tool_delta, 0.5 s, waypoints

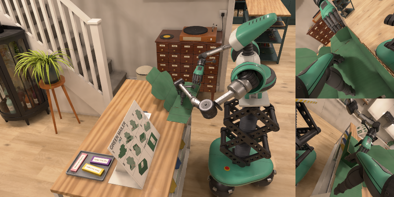R 363 1027 1760, -4 99 -11, -39 -12 -91, 96, tips 15 -11 124, 21 102 125, 4 104 125, -12 104 121, -29 104 102. L 204 1064 1579, -3 100 -5, -30 -5 -95, 96, tips 15 10 124, 21 -104 124, 4 -104 125, -12 -105 122, -28 -101 104. Base. Camera 1884, -4 55 84, 100 6 0

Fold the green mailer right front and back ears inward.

R482552490513500491500t500500500i500502500m500501500r500500500l501499501 L500500513495502500499t500500501i500500500m497490500r500500500l499498499 B500500500
